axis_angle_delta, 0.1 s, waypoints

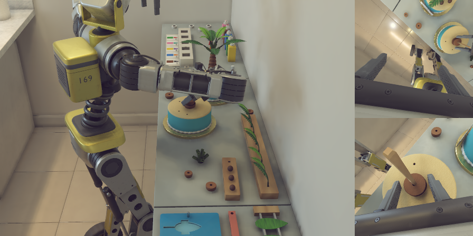R 362 -25 122, -23 63 -74, 94 34 0, 57. L 327 237 435, 0 0 -100, 0 -100 0, 110. Base. Camera -407 -1336 1001, 40 74 -54, 88 -48 -1

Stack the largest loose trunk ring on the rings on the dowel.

right position: 0.3 -0.8 1.0; rotation: -0.31 0.72 0.62 0.7
left position: 0.0 0.0 0.0
base: 0.0 0.0 0.0
